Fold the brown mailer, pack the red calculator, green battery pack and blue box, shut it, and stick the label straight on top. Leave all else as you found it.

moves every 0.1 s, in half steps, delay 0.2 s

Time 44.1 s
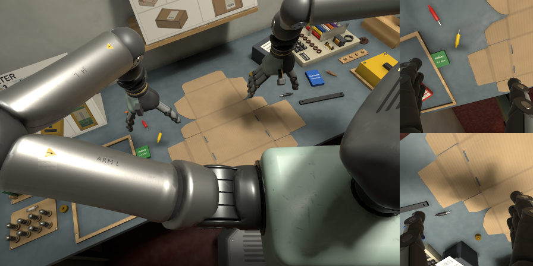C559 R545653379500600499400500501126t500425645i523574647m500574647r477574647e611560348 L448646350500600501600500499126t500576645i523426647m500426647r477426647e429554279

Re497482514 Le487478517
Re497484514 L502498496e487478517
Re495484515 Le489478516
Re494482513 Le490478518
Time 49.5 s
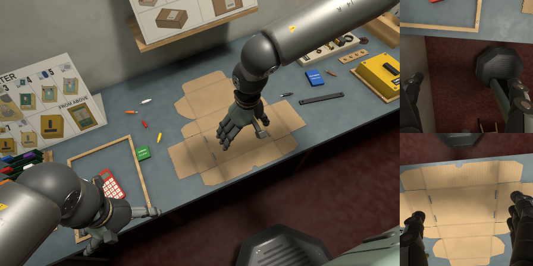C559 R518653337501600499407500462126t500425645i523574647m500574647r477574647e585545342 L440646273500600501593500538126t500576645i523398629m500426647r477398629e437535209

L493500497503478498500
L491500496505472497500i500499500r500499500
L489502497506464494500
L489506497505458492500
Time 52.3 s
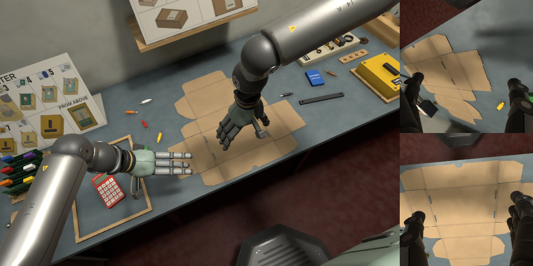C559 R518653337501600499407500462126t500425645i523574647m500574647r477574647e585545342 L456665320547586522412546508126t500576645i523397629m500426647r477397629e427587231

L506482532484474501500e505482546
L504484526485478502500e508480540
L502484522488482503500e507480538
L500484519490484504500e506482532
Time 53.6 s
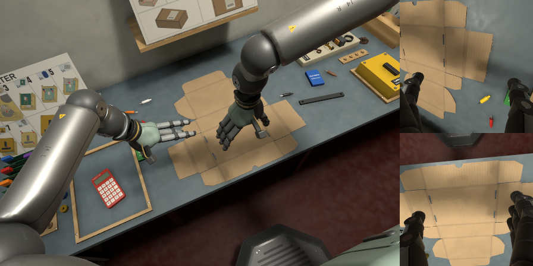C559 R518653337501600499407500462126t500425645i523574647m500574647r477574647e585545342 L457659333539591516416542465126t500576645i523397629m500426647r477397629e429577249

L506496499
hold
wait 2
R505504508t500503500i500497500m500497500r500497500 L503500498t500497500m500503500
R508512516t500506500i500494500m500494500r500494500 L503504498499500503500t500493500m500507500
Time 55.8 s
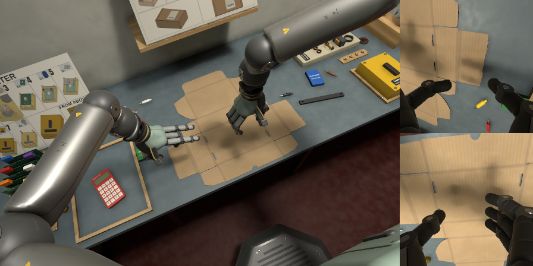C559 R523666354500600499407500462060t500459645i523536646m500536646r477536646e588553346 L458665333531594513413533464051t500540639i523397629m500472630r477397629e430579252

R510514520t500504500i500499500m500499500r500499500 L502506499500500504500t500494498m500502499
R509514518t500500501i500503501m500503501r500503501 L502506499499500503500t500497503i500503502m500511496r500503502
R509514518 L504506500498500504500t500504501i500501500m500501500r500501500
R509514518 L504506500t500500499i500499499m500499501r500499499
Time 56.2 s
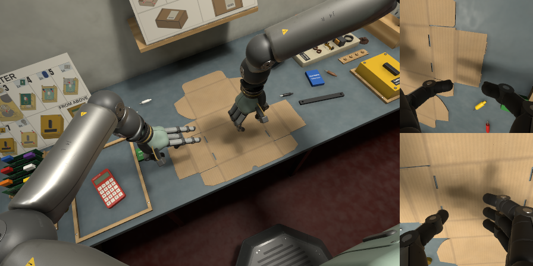C559 R525668358500600499407500462053t500463645i523533646m500533646r477533646e588556347 L458667333528595512412531464039t500531629i523397629m500474630r477397629e431579254

R509514518i500501500m500501500r500501500e500522504 L504504500499502503500t500497498m500496502
R510512520503500501500e500524504 L503504498500502504500t500490496i500501501m500507497r500501501
R510512520e500524504 L503506498499500506500t500497499i500500501m500498500r500500501
R509514518e497520502 L503506498
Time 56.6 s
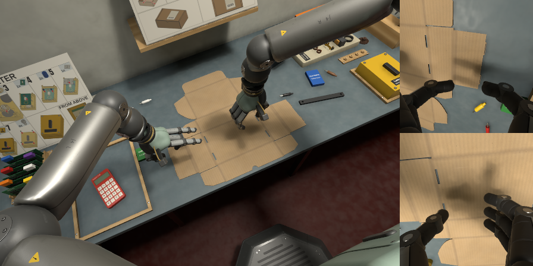C559 R526672363500600499407500462055t500463646i523535647m500535647r477535647e589559348 L459669334526596511411528464037t500530629i523397629m500476630r477397629e431580255

R507514519e493518500 L504506500499500503500
R508512516e499522503 L502506499498500504500
R506506510 L503506498498500504500m500499501
L504506500
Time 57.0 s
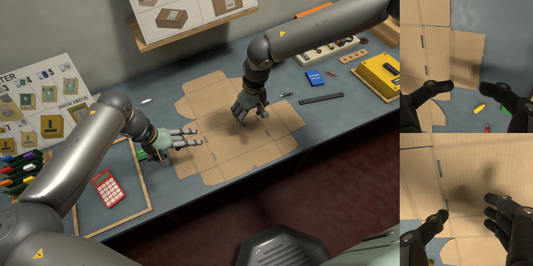C559 R527676368500600500407500462055t500463646i523535647m500535647r477535647e589563349 L459671334523597510410525464035t500527628i523398629m500474630r477398629e432580256

L504506500499500503500
L502504499499500506500
L503506498
L504506500499500503500
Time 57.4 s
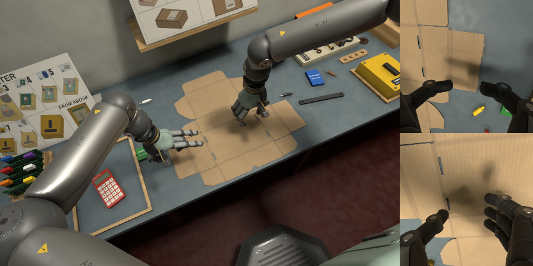C559 R528676369500600500407500462055t500463646i523535647m500535647r477536647e590564350 L459673334521597509410523463036t500528629i523398629m500474631r477398629e432581258

L504506500499500503500
R503498498 L503504498498500504500
L503502498499500503500
L502500499
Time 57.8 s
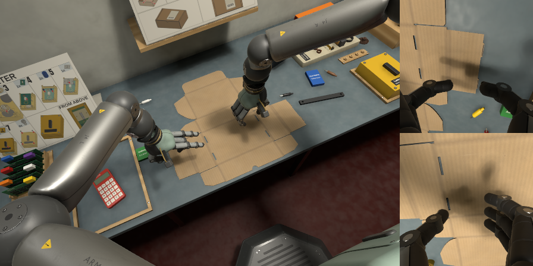C559 R528676369500600500407500462055t500463646i523535647m500535647r477536647e590564349 L459674334519598508409521463036t500528629i523398629m500474631r477398629e433581259

hold
hold
hold
hold
R503498498
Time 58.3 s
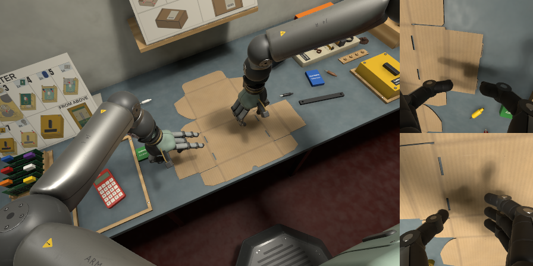C559 R528676369500600500407500462055t500463646i523535647m500536647r477536647e590564350 L459675334518598508409520463036t500528629i523398629m500474631r477398629e433581259

hold
R503498498
hold
R503498498
hold
R505512497 L502512496
R507538493 L500536493
R507550493 L499552491
R502540496 L500552493
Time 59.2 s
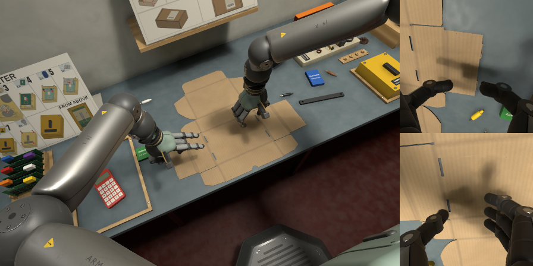C559 R528677368500600500407500462055t500463646i523536647m500536647r477536647e590565350 L459676334518598508409520463036t500528629i523398629m500474631r477398629e433582259

R503528498e494532501 L501546494
R503524498500500500500e497534499 L504534495
R503520498e496528498 L507520500e505512508
Rt500500499 L513506501
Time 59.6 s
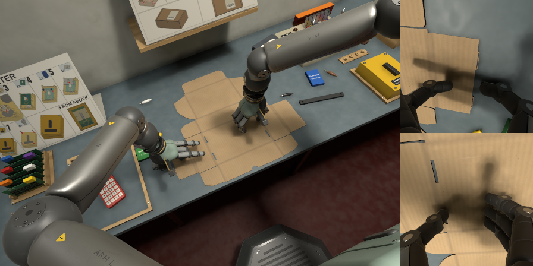C559 R529687368500600500407500462055t500463646i523536647m500536647r477536647e589572350 L458688332518598507409520463036t500528629i523398629m500474631r477398629e434587260

L516502507t500500501
L519502507
Rt500501500 L520502506t500500502
L519502504
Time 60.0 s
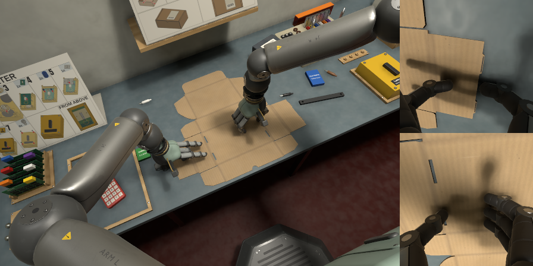C559 R528687368499600500407499462055t500462645i523535646m500535646r477535646e589574350 L460690333517598508409519463036t500528628i523398629m500474631r477398629e435588262

Ri500502501m500502501r500501500 L519502504
Rt500502500
Rr500502500 Lt500496501
Lt500494501
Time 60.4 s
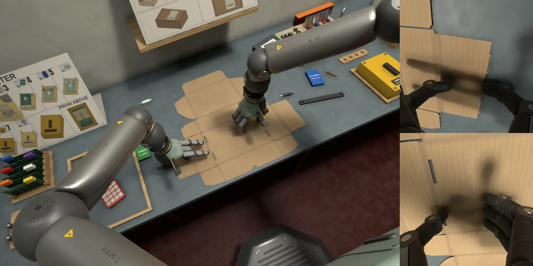C559 R528687368499600500407499462055t500462645i523534646m500534646r477535646e589574350 L462689334517598508409518463040t500532629i523398629m500474631r477398629e436588263

Lt500493501
R505514497t500503500i500503501m500503501 L510502501
R505518497r500500501 L507500500501500494500t500492500
L506496499505500485500t500491500
Ri500503502r500499500 L504492500510500475500t500491499
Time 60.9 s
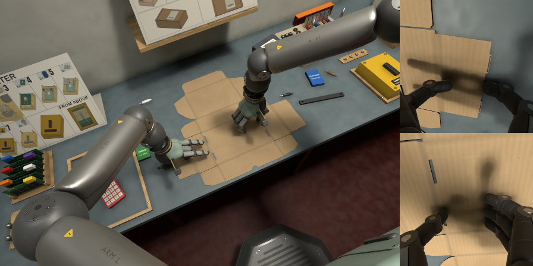C559 R528687368499600500407499462055t500462645i523535646m500535646r477536646e590574350 L462689334517598508409518463040t500531630i523398629m500474631r477398629e436588263

Rr500499500 L504488500512500467500t500491498
Rm500503501 L506486501514500463500t500491497
L507486500514500463500
Rr500499500 L507484500517502463500t500491496
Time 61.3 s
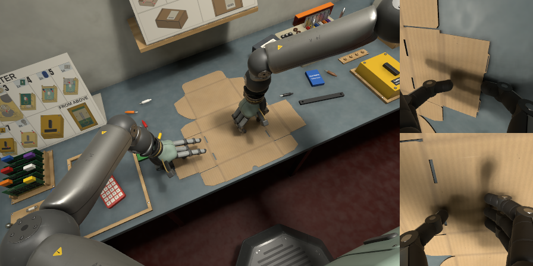C559 R528687368499600500407499462055t500462645i523535646m500535646r477536647e590574350 L461687333534593514414537464038t500530631i523398629m500474631r477398629e433589256

Rt500503501 L508484502515502464500
L509482504513500468500t500492497
Ri500504502r500498500 L515478505510500475500
Rr500499500 L519476507
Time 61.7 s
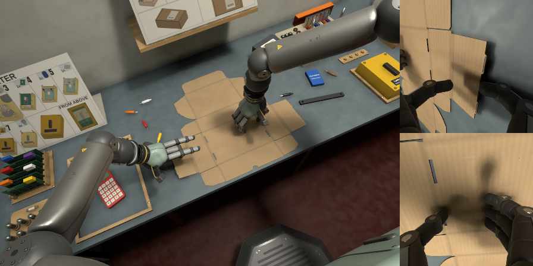C559 R528687368499600499407499462055t500462645i523535646m500535646r477536647e590574350 L460684333556580523426560470035t500526628i523398629m500474631r477398629e431592249

Rt500503500 L521476508503502493500t500497501
L525476510501502497500t500499502
Rm500503501 L528478511498500501500t500501503
R502520496 L529478513499500503500
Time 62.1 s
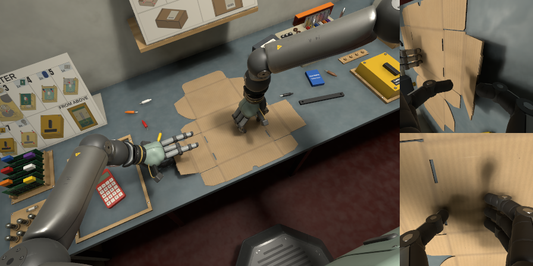C559 R529687368499600499407499462055t500463645i523535647m500535647r477535647e590574350 L462679333562574526432567472031t500522626i523398629m500474631r477398629e430592246

L532480513499502506500t500503504
L538480516496502509500t500504505e503488517
Ri500504501 L531484511495502510500t500506505e503484520
L506490501495500510500t500507505
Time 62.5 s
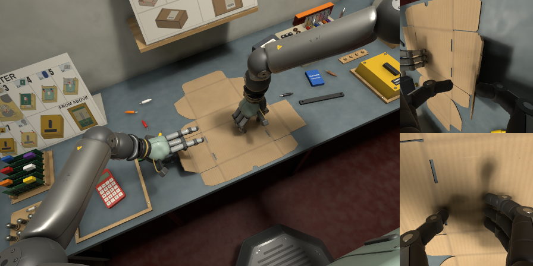C559 R529687368499600499407499462055t500463645i523535647m500535647r477535647e589574350 L466675335560576525430565471030t500522626i523398629m500474631r477398629e430590247

Rt500502499 L484492493492500514500t500507504
L469488489492502517500t500506503
L467490516490502522500t500502500
Rr500501500 L471504563489500528500t500499498
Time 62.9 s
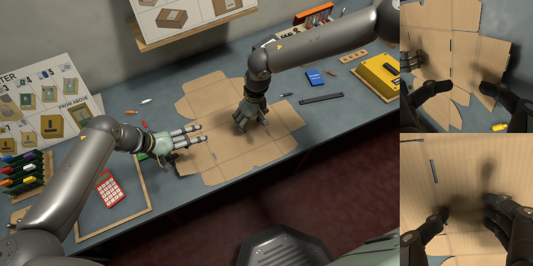C559 R529687368499600499407499462055t500463645i523536647m500536647r477535647e589574350 L466672335551583521423555469036t500528631i523398629m500474631r477398629e430587249

Rt500502500 L478514596489500531500
L481522606487500532500
L496528585489500528500
L522538550493500519500
